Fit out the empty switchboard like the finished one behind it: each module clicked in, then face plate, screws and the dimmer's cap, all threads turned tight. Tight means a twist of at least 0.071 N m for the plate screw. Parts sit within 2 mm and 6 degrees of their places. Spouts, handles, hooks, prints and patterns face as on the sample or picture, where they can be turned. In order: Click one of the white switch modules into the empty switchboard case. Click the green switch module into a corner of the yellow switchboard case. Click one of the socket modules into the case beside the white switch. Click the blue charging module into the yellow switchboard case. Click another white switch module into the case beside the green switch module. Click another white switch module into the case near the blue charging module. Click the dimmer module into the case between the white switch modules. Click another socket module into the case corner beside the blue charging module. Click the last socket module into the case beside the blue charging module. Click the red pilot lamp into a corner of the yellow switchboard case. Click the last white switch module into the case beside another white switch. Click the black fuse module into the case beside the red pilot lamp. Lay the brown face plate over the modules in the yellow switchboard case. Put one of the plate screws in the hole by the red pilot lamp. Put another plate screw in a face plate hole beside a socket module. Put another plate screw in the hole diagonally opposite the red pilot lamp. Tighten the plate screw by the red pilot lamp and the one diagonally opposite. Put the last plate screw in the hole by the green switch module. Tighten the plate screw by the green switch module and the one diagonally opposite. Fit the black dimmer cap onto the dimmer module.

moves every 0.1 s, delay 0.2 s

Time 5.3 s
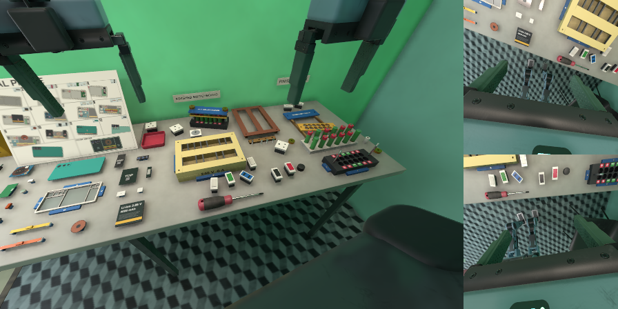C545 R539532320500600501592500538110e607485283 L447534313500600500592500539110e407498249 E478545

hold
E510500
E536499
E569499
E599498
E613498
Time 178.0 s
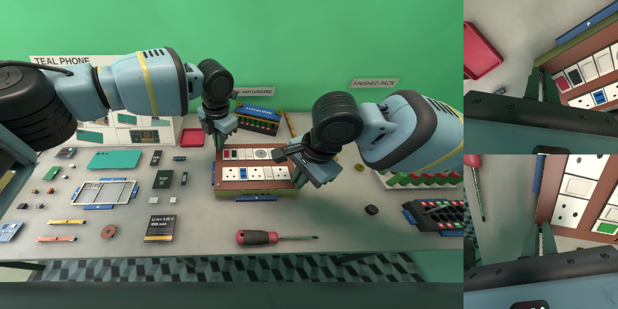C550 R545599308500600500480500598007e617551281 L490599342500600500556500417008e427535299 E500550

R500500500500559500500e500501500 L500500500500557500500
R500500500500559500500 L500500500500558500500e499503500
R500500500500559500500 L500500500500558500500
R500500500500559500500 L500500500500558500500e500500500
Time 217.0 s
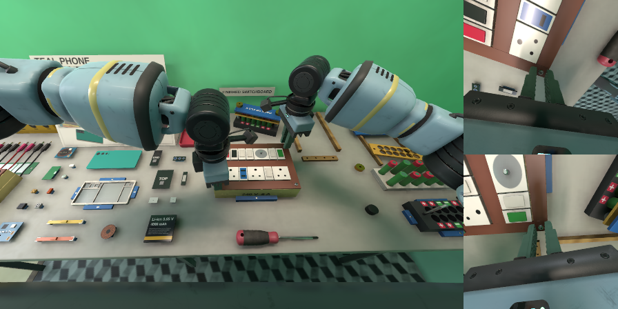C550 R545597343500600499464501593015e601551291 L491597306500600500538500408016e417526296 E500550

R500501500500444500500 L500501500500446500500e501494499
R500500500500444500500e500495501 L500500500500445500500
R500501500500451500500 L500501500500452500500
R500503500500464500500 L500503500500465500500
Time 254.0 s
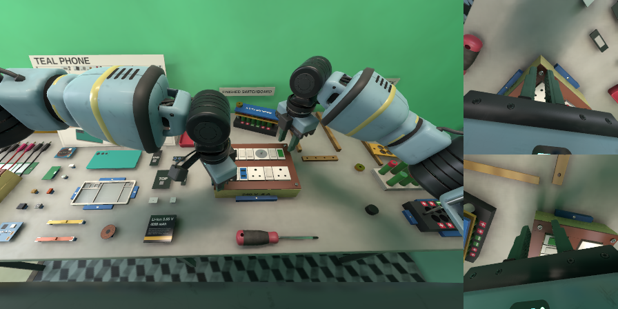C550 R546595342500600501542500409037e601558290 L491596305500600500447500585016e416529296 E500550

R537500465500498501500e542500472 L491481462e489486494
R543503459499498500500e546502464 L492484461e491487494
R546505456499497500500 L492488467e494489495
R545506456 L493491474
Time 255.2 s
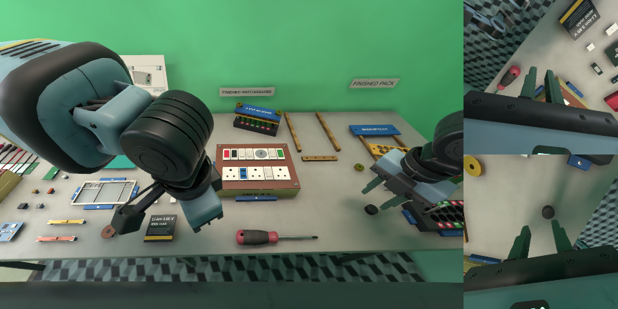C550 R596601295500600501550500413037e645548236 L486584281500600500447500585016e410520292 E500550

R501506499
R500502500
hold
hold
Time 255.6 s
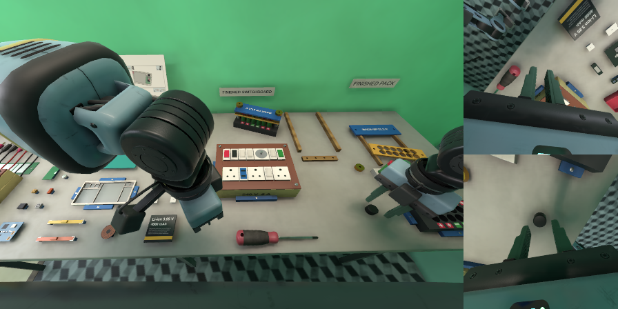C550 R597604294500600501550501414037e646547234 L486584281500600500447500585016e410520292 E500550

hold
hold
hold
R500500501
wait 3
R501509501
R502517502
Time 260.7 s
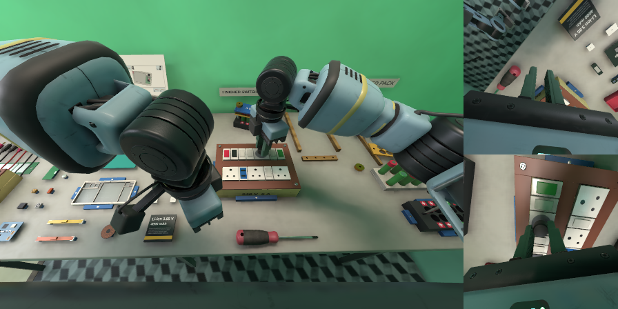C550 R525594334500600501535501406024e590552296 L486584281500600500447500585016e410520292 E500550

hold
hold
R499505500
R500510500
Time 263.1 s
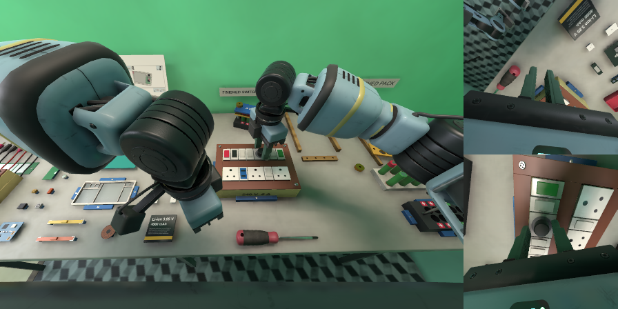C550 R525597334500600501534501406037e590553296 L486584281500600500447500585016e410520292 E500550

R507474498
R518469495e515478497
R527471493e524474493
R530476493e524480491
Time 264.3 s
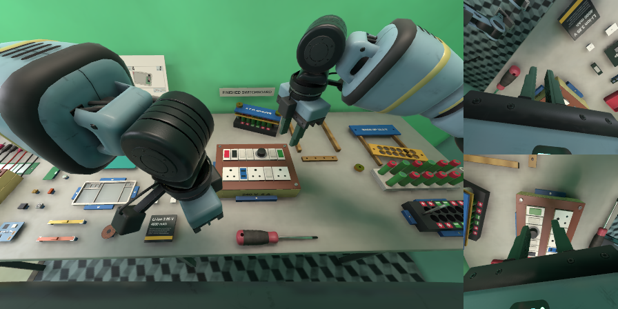C550 R540578330500600500535500406037e603540291 L486585281500600500447500585016e410520292 E500550

hold
hold
hold
hold
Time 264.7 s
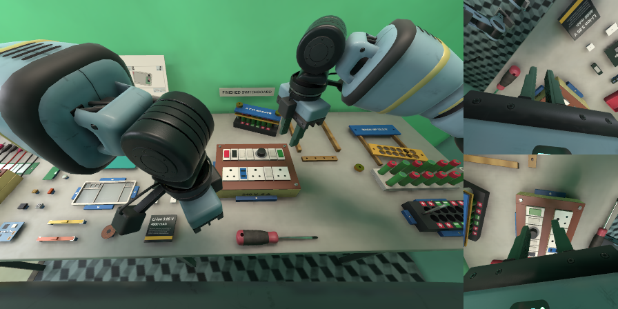C550 R540578330500600500535500406037e603540291 L486585281500600500447500585016e410520292 E500550

hold
hold
hold
hold
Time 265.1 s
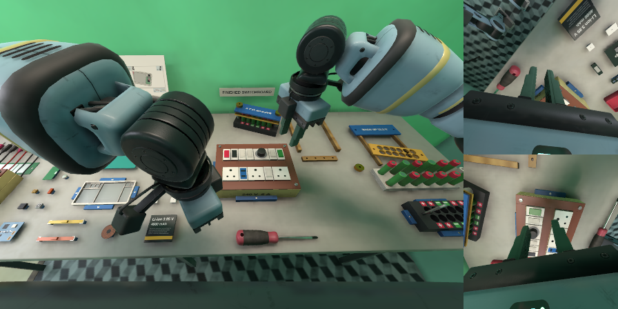C550 R540578330500600500535500406037e603540291 L486585281500600500447500585016e410520292 E500550

done
